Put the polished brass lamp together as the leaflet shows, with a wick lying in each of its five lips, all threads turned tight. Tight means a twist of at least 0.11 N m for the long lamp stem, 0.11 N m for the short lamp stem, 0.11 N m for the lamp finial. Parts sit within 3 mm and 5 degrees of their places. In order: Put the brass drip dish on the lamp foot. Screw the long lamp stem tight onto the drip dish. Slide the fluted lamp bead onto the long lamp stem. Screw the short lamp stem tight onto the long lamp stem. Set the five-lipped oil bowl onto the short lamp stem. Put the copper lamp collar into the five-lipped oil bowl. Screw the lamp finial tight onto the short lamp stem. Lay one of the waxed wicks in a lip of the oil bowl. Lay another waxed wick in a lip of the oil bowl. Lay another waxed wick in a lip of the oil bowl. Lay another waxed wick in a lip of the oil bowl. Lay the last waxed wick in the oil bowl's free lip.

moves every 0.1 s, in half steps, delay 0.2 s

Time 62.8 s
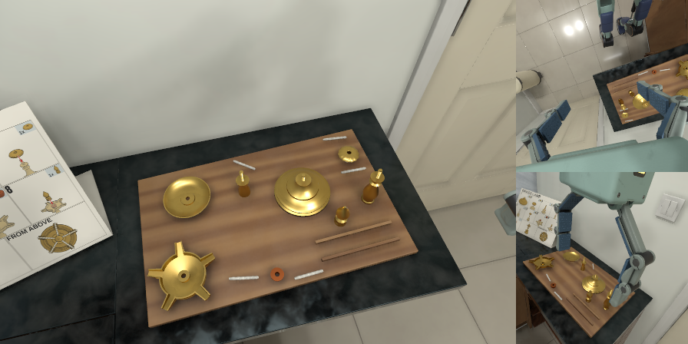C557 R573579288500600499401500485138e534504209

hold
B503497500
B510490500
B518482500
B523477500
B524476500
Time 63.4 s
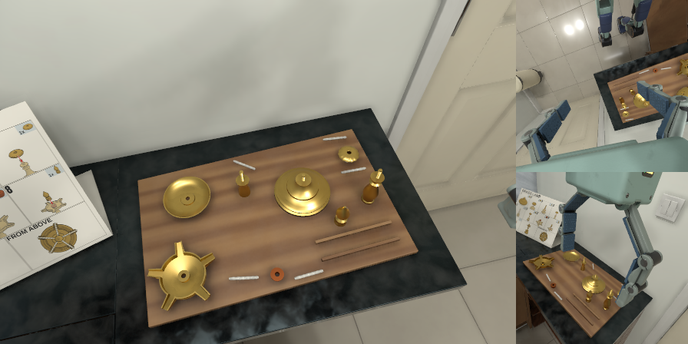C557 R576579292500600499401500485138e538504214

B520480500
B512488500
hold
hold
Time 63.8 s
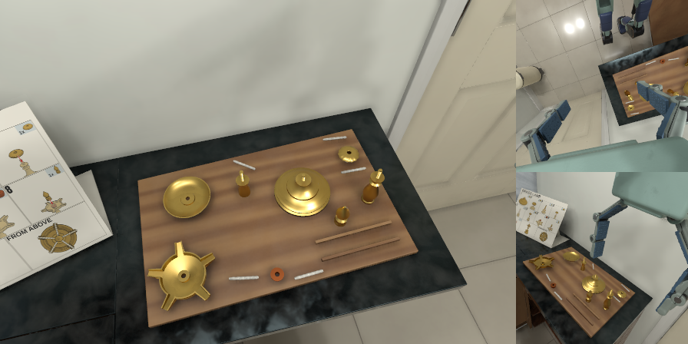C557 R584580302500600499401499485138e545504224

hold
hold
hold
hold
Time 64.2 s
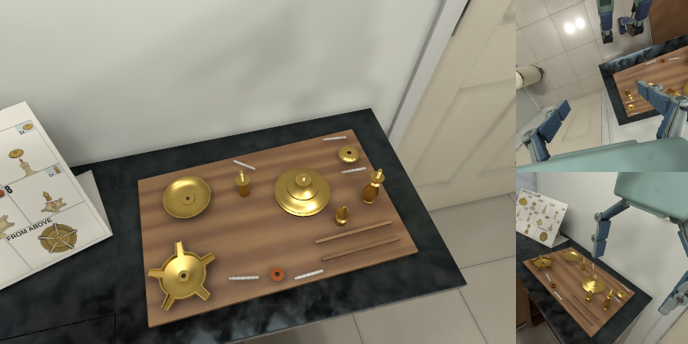C557 R583579302500600499401500485138e545504224

R483506504500496500481
R463514509500494500500
R431524520500490500500
R408534527500488500500
R389542533500486500500
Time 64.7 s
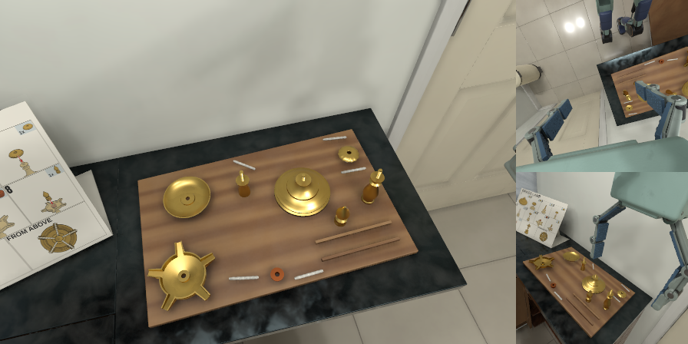C557 R578582303500600499402500482122e543504223

R385542532500486500500
R379544533502486500500
R381544534502486502500
R381542532500486502500
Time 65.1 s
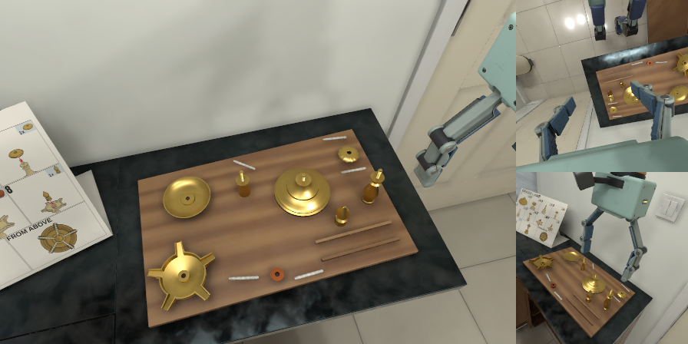C557 R554591311501600499404500472119e542504227

R383542534500486502500
R381544534502486502500
R381544534502486502500e509522570
R381542534502486502500e505528577
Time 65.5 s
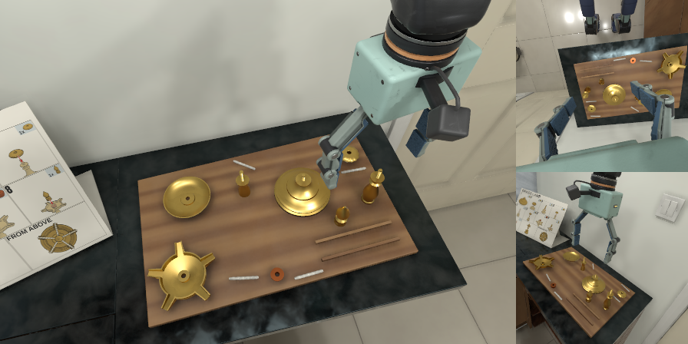C557 R524602319501600499408500460119e544507238

R381544534502486502500
R381544534502486502500
R383544534502486502500
R383546534502486502500
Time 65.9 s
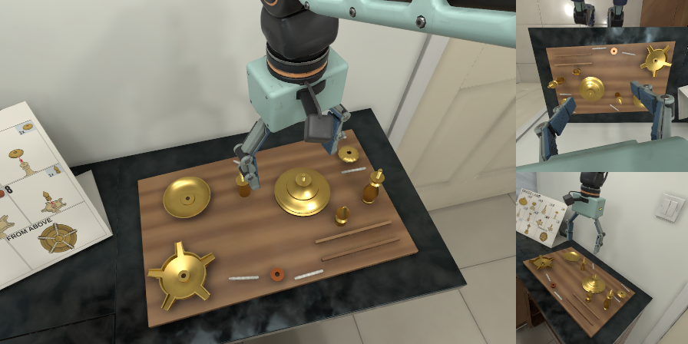C557 R501610326501600499412500452119e542515257

R385546534502486502500
R385550534502486502500
R391562533502486500500
R406578529502486500500e439572557
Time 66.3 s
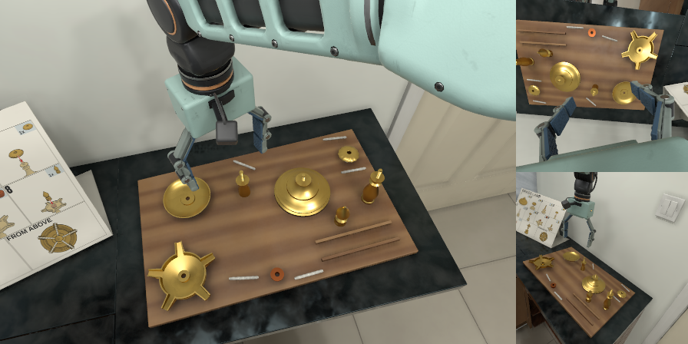C557 R472622334501600499419500442119e529527274

R422592525502486502500e447574550
R451596518504486502500e465560536
R481584510504488502500
R496562503502492502500
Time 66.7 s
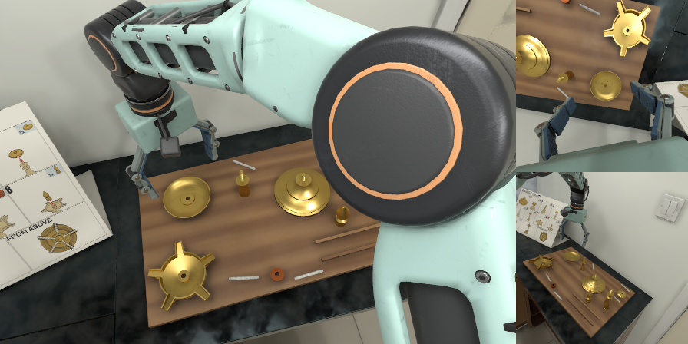C557 R456638339501600498425500434119e517543285

R503538504502494500500
R504516502
R502504500
hold
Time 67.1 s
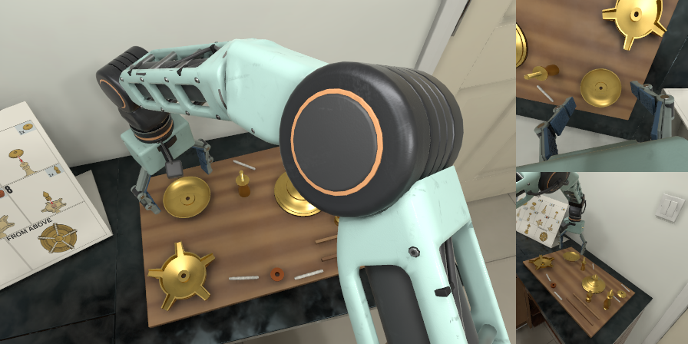C557 R454650340501600500429500430119e516547287

hold
hold
R502510502
R501522504
R499534506
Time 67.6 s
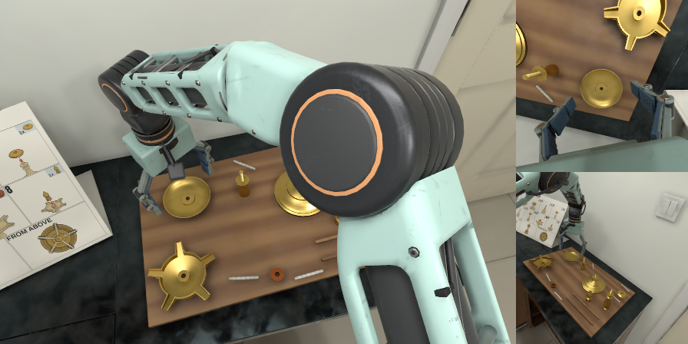C557 R454651340500600500429500430119e516547287

R500538504
R500532502
R500520500
R500508500
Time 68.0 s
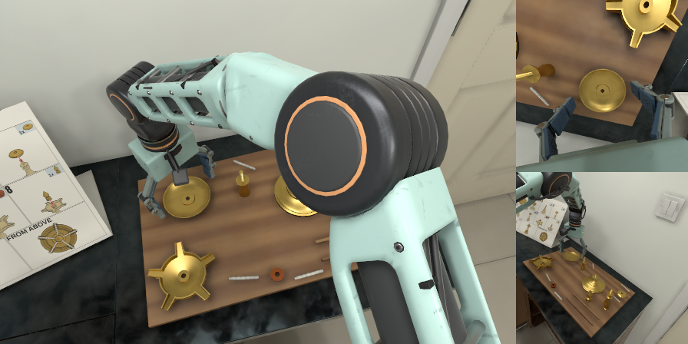C557 R454658341501600500429500430119e515551289

hold
hold
R500500500500500500468
hold
hold
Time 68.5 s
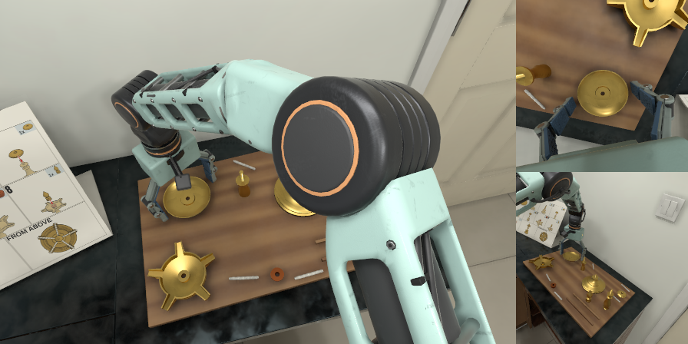C557 R454659341501600500429500430119e515551290

hold
R500500502
hold
hold
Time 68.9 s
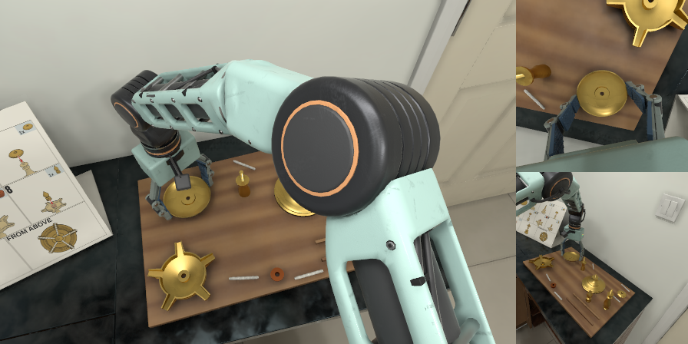C557 R454659341500600500429500430100e515552290

hold
R500486500
R500466500
R500434500
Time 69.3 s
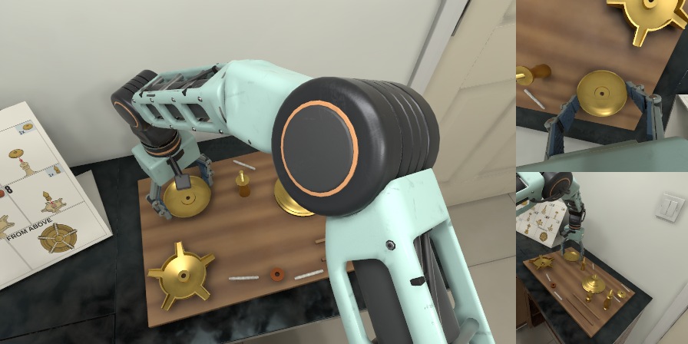C557 R454659341501600500429500430100e515551289

R502412500
R508410501e518464482
R520426500
R556450503
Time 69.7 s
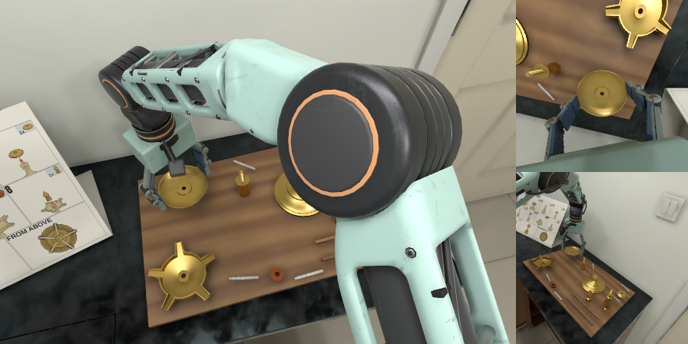C557 R455642341500600500429501430100e517544286

R592468505
R616484506
R622494507
R624498507e575474481
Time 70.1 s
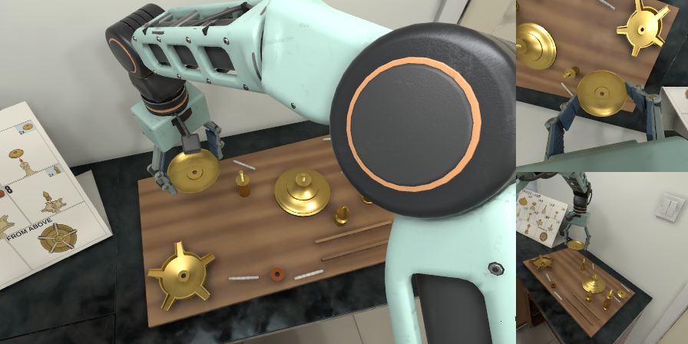C557 R469634342500600501429500430100e530535281

R624498507e573480479
R624500509e565484478
R618506507e559488479
R596518506
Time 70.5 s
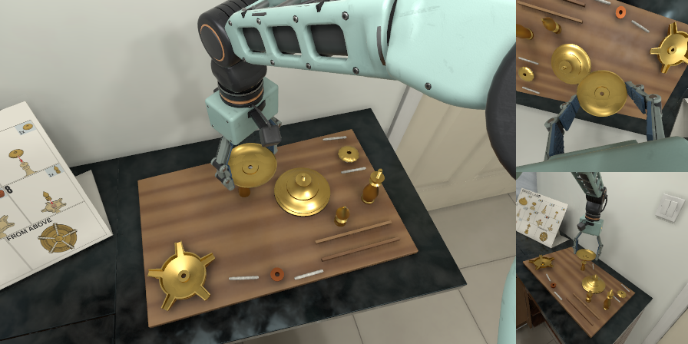C557 R500634343500600500429500430100e545530276

R572528505
R538532503
R514526500
R502514498
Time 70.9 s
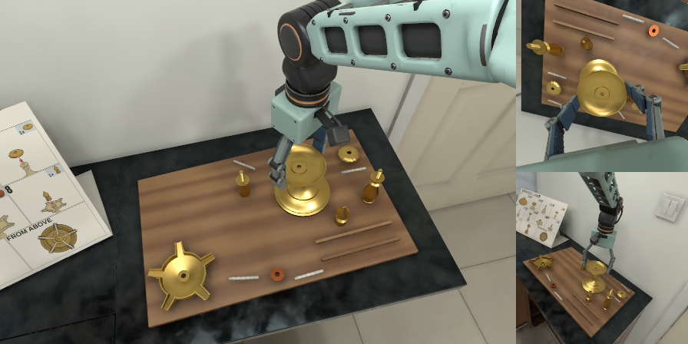C557 R516639344500600500429499430100e553530275

hold
hold
hold
hold
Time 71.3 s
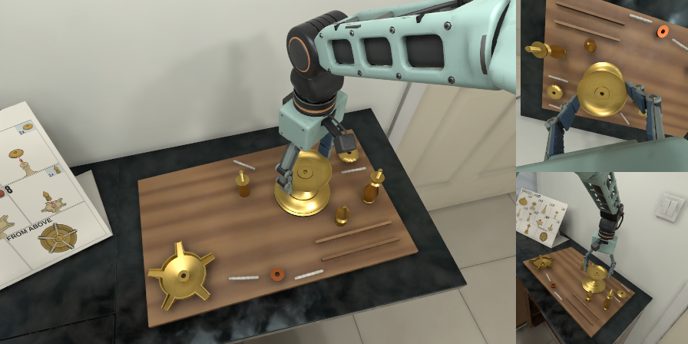C557 R516641344500600500429500430100e553530275

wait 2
R498500500
R496500498
R496504498
R498506498
R500508500
R500510500
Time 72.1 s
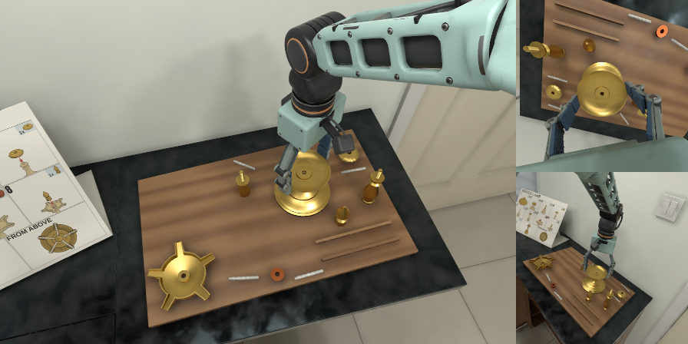C557 R516642343500600500429500430100e553531275

R500510500
R500510500
R500510500
R500510500
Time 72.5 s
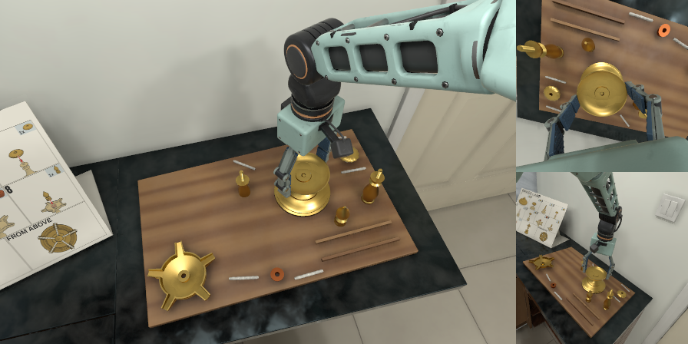C557 R516645343500600500429500430100e553532276

R500508500
R500508500
R500508500
hold
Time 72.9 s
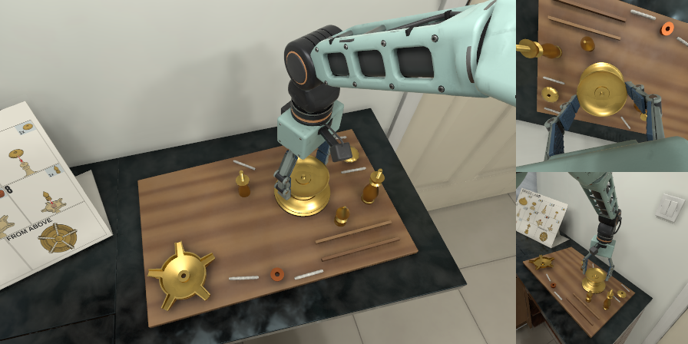C557 R516647343500600500429500430100e553533277

hold
R500500500
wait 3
R500500500500500500516
hold
hold
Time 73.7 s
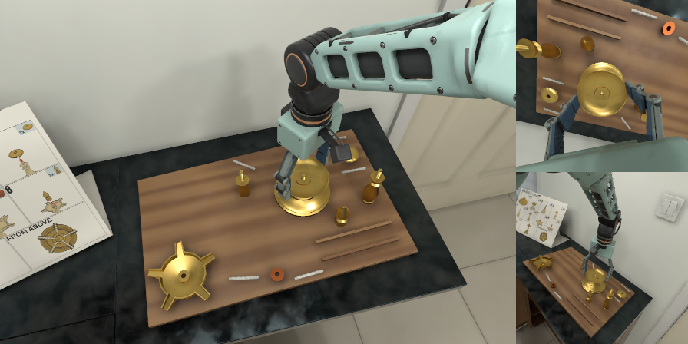C557 R516647343500600500429500430101e553533277

hold
hold
hold
R506486499
R517468496500496500500
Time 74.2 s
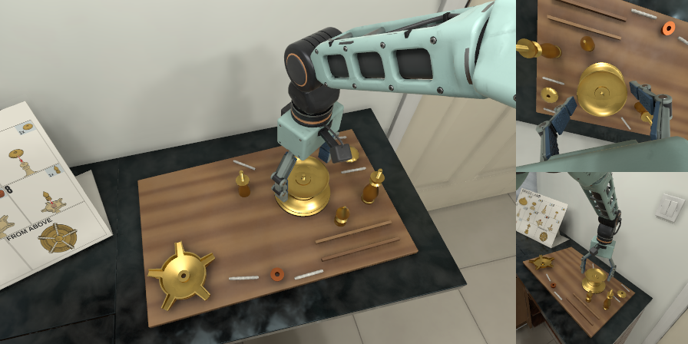C557 R516647343500600500429500430116e553533277

R549450492500476500500
R584442488500452500460
R607440485500424500460
R611444486500404500460
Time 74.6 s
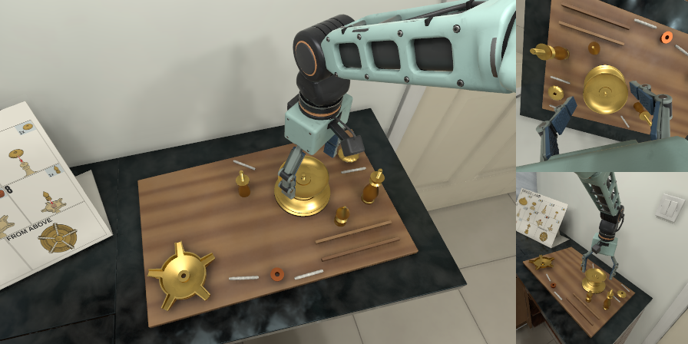C557 R523639342500600500438500421116e559528270

R596458488500402500460e569500460
R580472490498408498460e562508471
R549494494498430498468e542514487
R521510497500454498500
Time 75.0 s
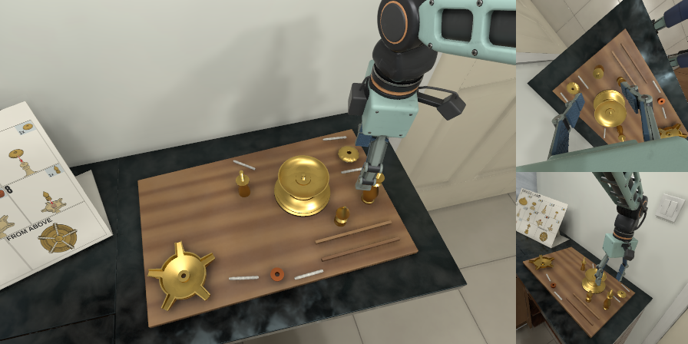C557 R546628339500600501504501400070e574526260

R506510499500476498500
hold
hold
hold
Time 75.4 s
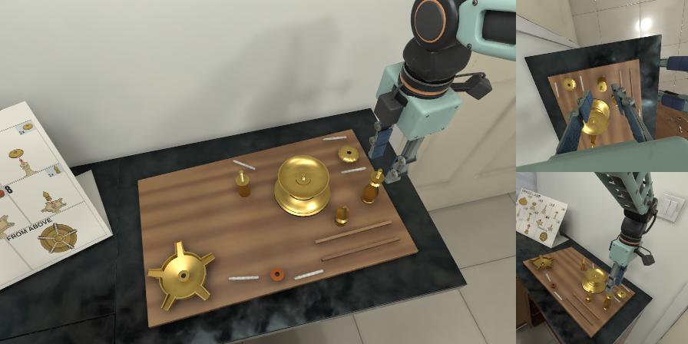C557 R550628338500600500534500406045e577528260

hold
R498510502
R496520501
R498536502
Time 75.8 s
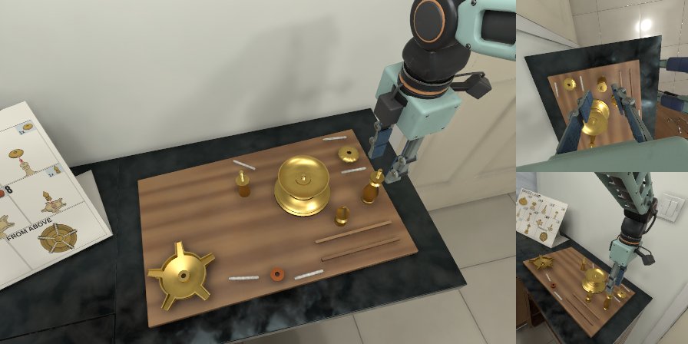C557 R550630338500600500533500406045e577528260

R500548500
R500550500
R500542500
R500530500
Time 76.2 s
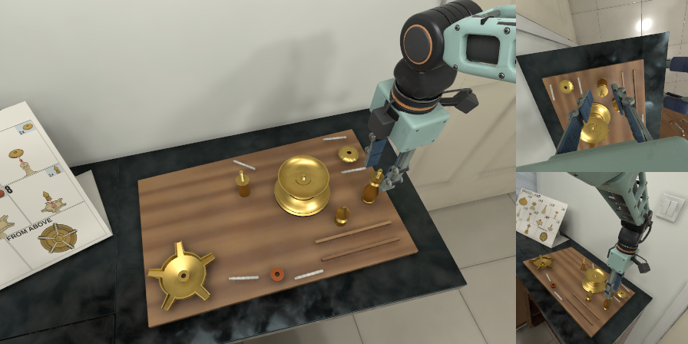C557 R550640338501600500533500406045e577531264

R500518500
hold
hold
R500500500
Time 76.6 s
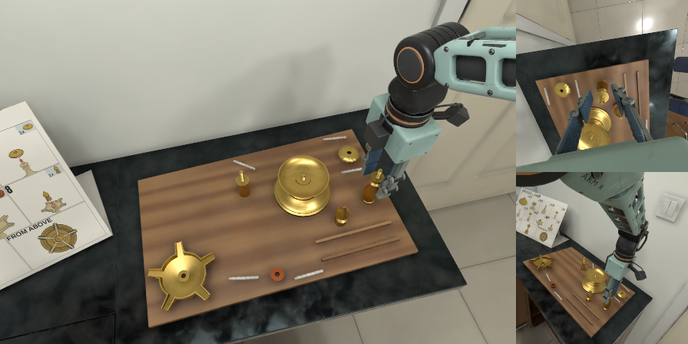C557 R550643338501600500533500406045e578533265

hold
hold
R500500500500500500466
hold
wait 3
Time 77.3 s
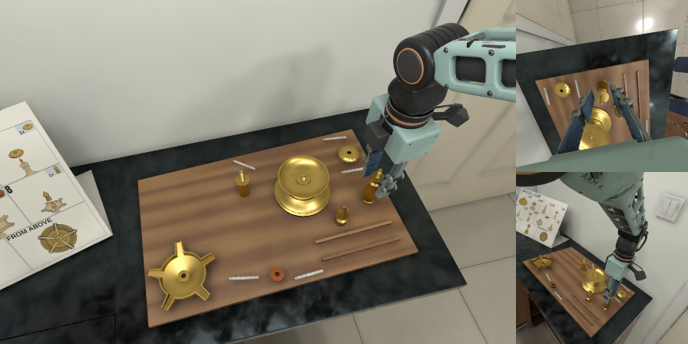C557 R550643338501600500533500406025e578533265

hold
hold
hold
R500486500
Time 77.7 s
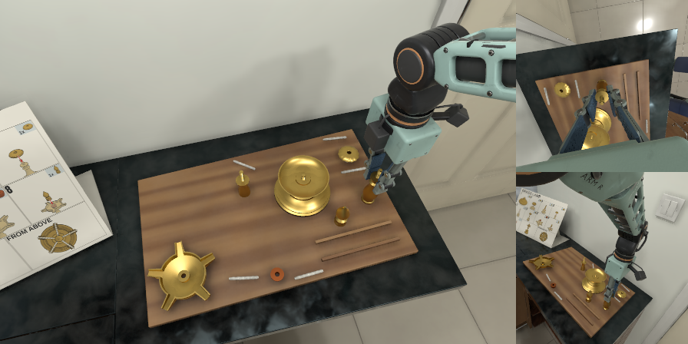C557 R550643338501600500533500406024e578533265

R498466500500498500500
R490436503500482500500
R475416503500462500500e498486484
R449420508500440500500
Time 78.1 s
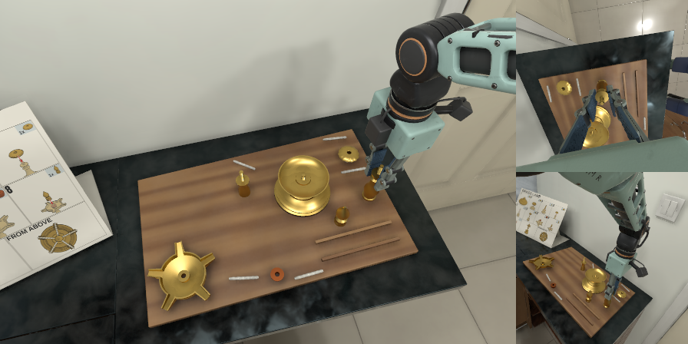C557 R548634339500600500542500409024e577531263

R420438512500422500500
R397464515500414500500
R391484515500414500500
R404496512500418500500
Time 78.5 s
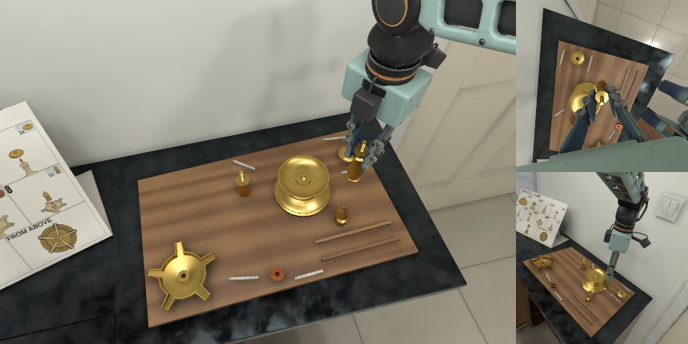C557 R533623341500600500581500441024e574531266

R424504511500428500500
R455512506502446502500
R480516502502464502500e508522517
R496508500500484502500e511516509
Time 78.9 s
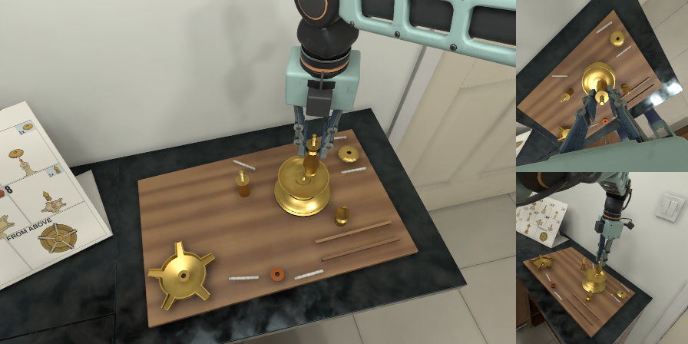C557 R516624344501600500600499492024e568537275

Re504504502
R500498500500500500500
hold
hold
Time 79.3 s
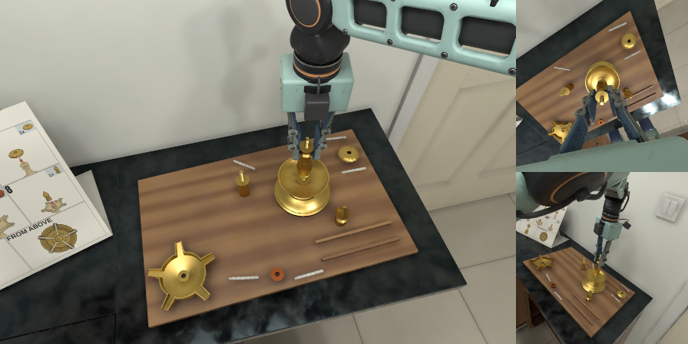C557 R516625344500600500600500499024e570539276

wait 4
R502500500
R502502498
R500504498
R500506498
R500508500
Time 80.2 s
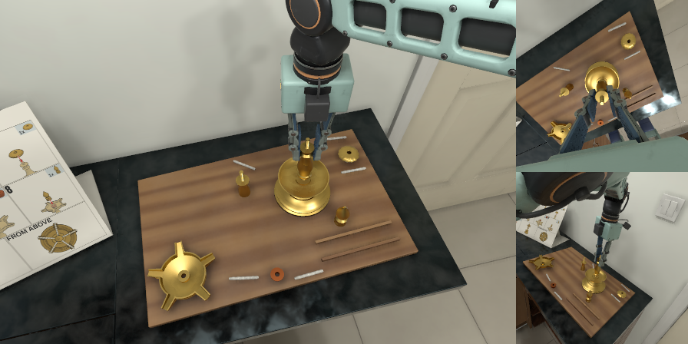C557 R516626344500600500600500499024e570539276

R500508500
R500506500
R500508500
hold
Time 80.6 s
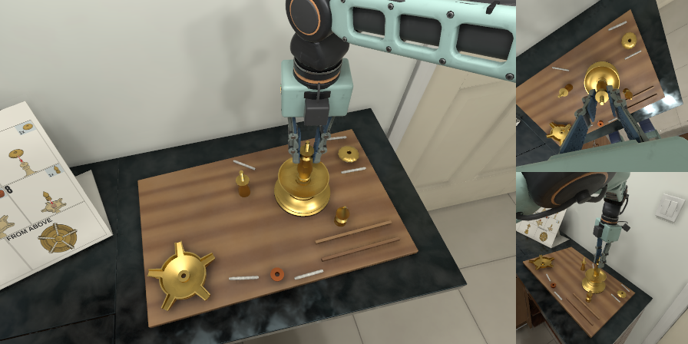C557 R516628343500600500600500499024e570540277

R500502500
hold
hold
R502502500500548500500
R502502500500594500500
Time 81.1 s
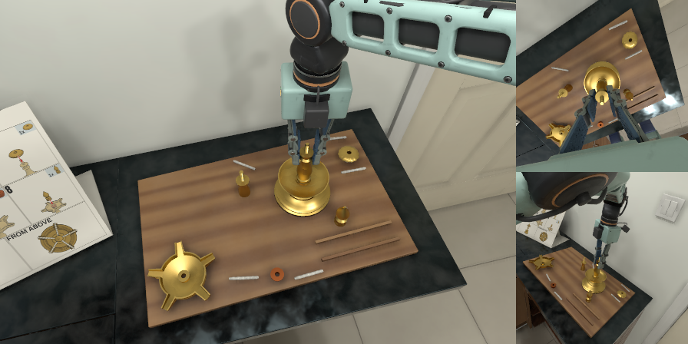C557 R516629343500600500600500499024e570540277

R502502500500610500500
R502502500500612500500e473476489
R500502500500612500500
R500502498500614500500
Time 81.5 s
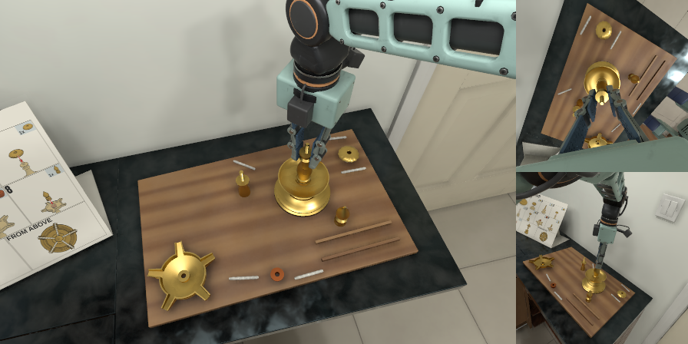C557 R516629343500600500571500429024e564534274

R500502498500610500500
R500502498500610500500
R500502498498610500500e475484493
R500502498498612500500
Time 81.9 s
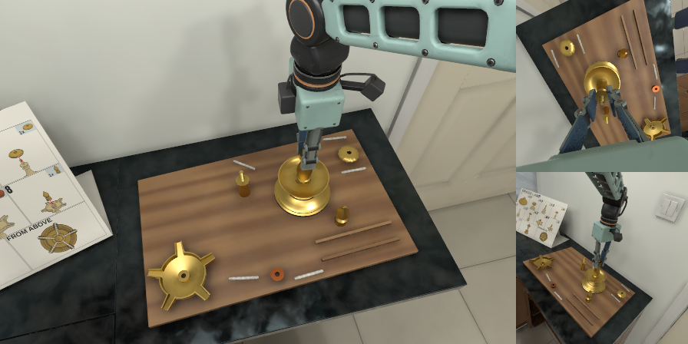C557 R516629343500600500492500400024e557528272

R500502498498612500500
R500502498498612502500
R500502498500612502500
R500502498500612502500
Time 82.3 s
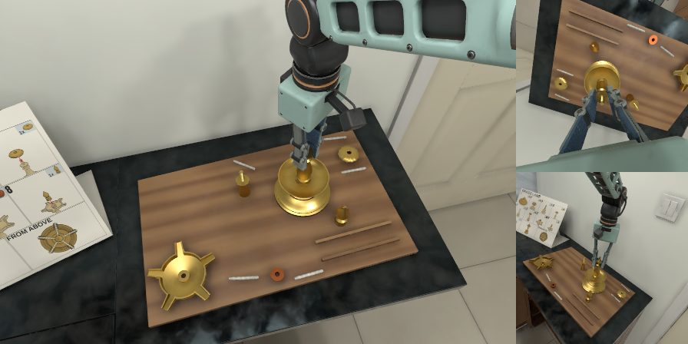C557 R516629343500600500420501440024e550525270

R498502498498610502500e476494497
R498502500498610502500
R498502500500612502500
R498502500500612502500
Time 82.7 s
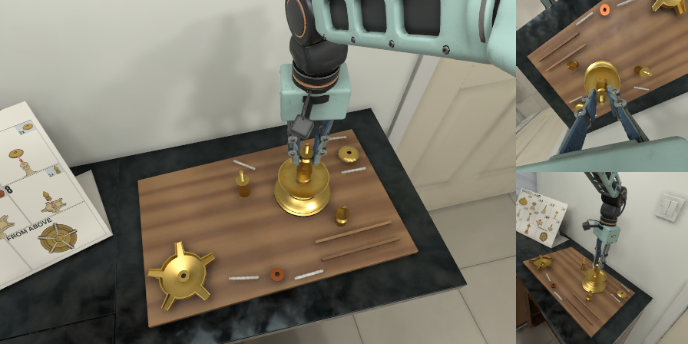C557 R516629343501600500402501522024e544523268

R498502500500612502500
R498502500502612502500e479494493
R498502500502612500500
R498502500502612500500
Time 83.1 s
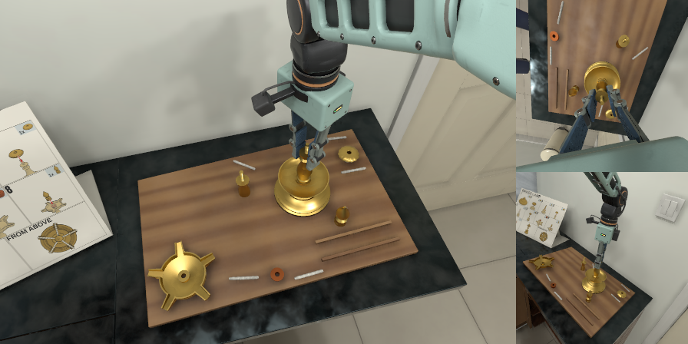C557 R516629343500600499453501588024e538521267

R498502500502612500500
R498502502502610500500
R498502502502610500500
R500502502502610500500e482498496
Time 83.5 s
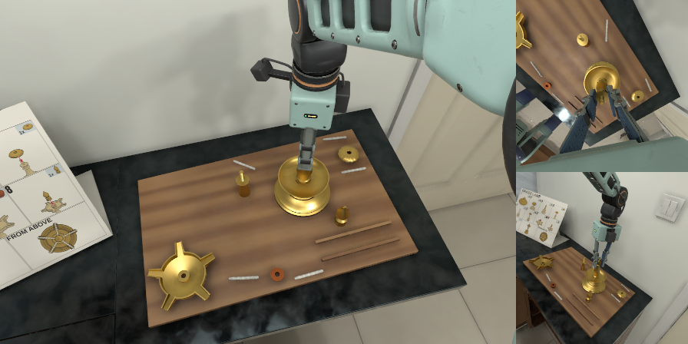C557 R516629343500600499536500593024e532521266

R500502502500614500500
R500504502500606500512
R500504502500564500500
hold
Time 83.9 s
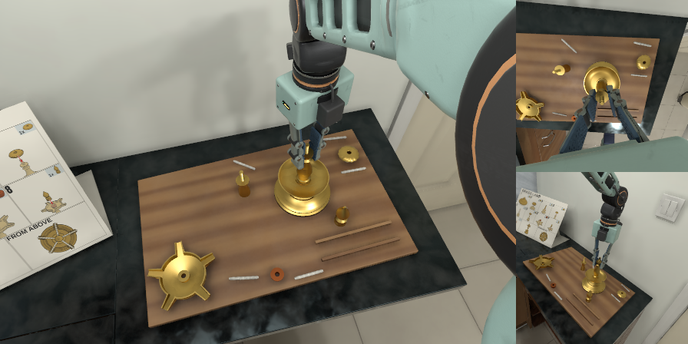C557 R516629343500600500593500536024e527520265

hold
hold
R500500500500500500500
hold
hold
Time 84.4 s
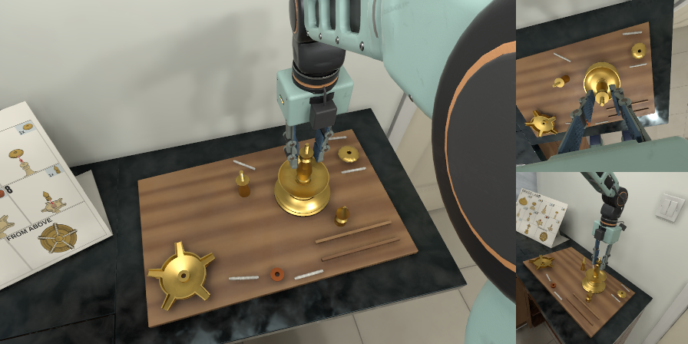C557 R516629344500600500596500527036e526521266

R500500500500450500500
R498500500500400500500
R500500498502386500500
R500500498502384500500
R500498500500382498500
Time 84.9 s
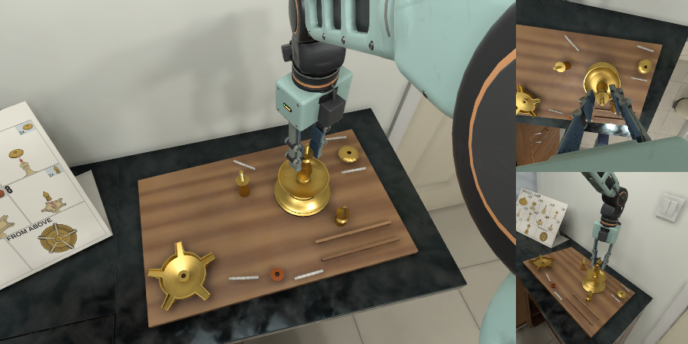C557 R516629343500600500565500576036e530520266

R500500500500382498500
R500500500500384500500
R500500498500384500500
R500500500500386500500
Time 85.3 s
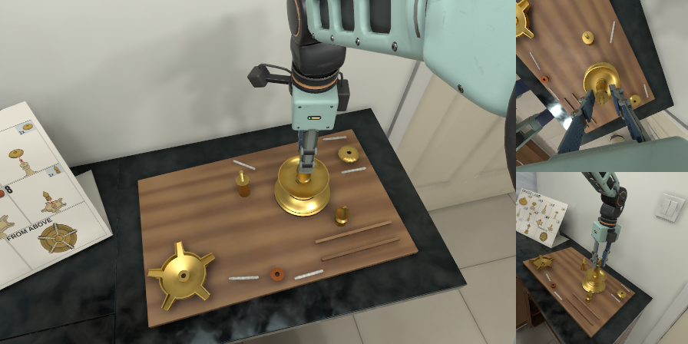C557 R516629343500600500480500598036e535521266

R500502500500386498500
R502500500500384498500e533508508
R500500498500384500500
R502500500500386500500
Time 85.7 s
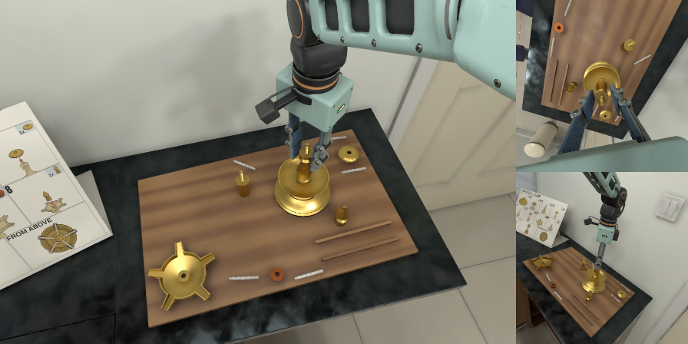C557 R516629343501600500411500546036e541522268

R500500500500382500500
R500500500500384498500
R502500500500382498500e533514510
R500500500500382500500
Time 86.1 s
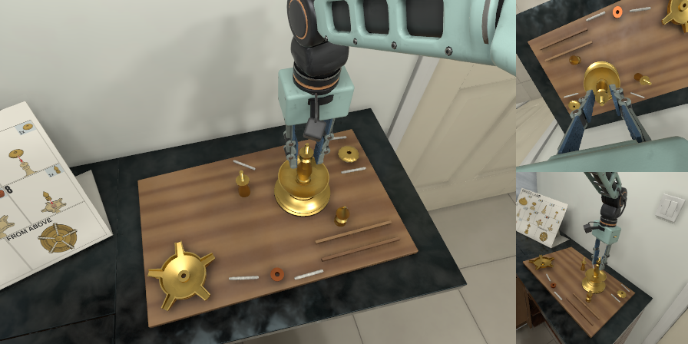C557 R516629343500600500408500461036e547524269

R502500502500384500500
R500502500500384498500
R500500500500384498500e535520512
R500500500500384500500
